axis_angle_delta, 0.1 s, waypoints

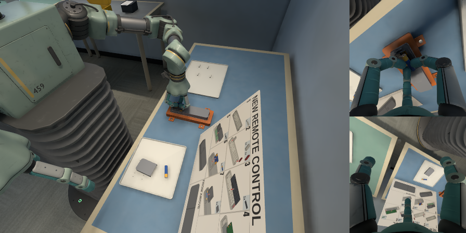R 374 -254 293, 0 0 -100, 0 100 0, 142, tips 0 -82 147, 71 41 147, -71 41 147. L 418 253 41, 0 1 -100, -5 100 1, 10, tips 0 15 132, 10 -7 131, -9 -7 131. Base. Camera 647 -253 598, -30 59 -75, 92 39 -6

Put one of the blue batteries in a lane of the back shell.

right position: 0.0 0.0 0.0
left position: 0.0 0.0 -0.8; rotation: -0.29 -0.27 0.92 1.0; gripper: 0.0; thumb: 0.0 -0.4 -0.2; index: -0.1 0.3 -0.1; middle: 0.1 0.3 -0.1
base: 0.0 0.0 0.0
